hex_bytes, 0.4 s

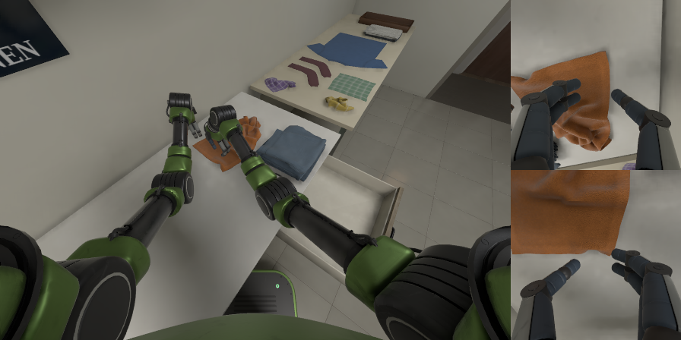R -170 639 563, 1 100 0, 81 -1 -59, 45, tips 0 -32 145, 12 31 147, -12 31 147. L -303 637 686, 7 99 8, -47 -4 88, 44, tips 0 31 146, 12 -30 147, -12 -30 147. Base. Head 0 55. Camera 1552, 0 82 57, 100 0 0

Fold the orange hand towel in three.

7C3809A6581281189EA3B8008008008008008008008008008677BFA6A85B9066EFA63800800800800800800800800800800800800800800
